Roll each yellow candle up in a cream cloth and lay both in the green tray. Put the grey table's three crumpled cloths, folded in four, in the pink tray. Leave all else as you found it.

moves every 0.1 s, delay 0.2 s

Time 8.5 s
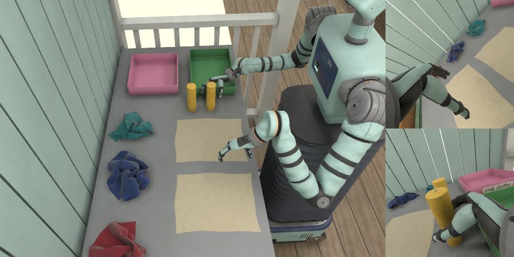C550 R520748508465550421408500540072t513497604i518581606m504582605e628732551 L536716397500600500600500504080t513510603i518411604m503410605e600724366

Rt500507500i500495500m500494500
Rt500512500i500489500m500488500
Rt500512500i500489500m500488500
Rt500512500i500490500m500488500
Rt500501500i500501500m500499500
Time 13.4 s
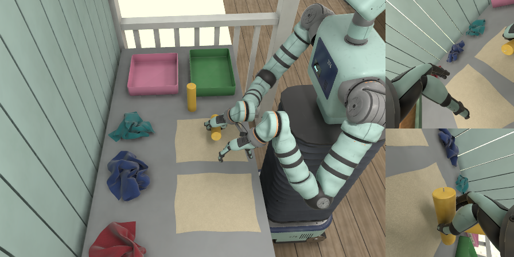C550 R524751457500590543400500500036t513515605i518564605m504565605e580724505 L536716397500600500600500504080t513510603i518411604m503410605e600724365

R501507498t500510498i500494499e495495497
R501501500500500500500i500495499e498498499
hold
Rt500511498
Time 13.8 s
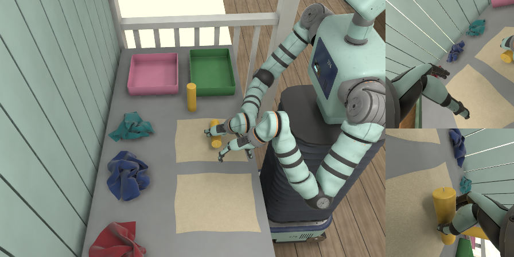C550 R524757455499587550400500497036t513515605i518564605m504565605e576720503 L536716397500600500600500504080t513510603i518411604m503410605e600724365

Rt500513498i499493500
Rt500514497i499492499m500494498
hold
R501498502t500512498i500493499
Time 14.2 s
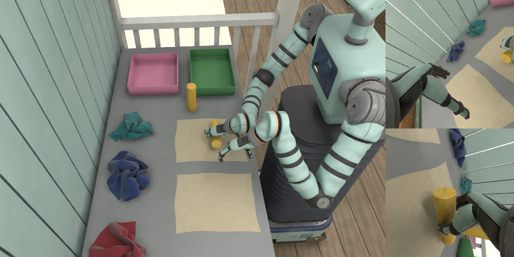C550 R524757455499587550400500498036t513516604i518564605m504565605e576720503 L536716397500600500600500504080t513510603i518411604m503410605e600724365

hold
Rt500511498i500494499m500495499
hold
hold
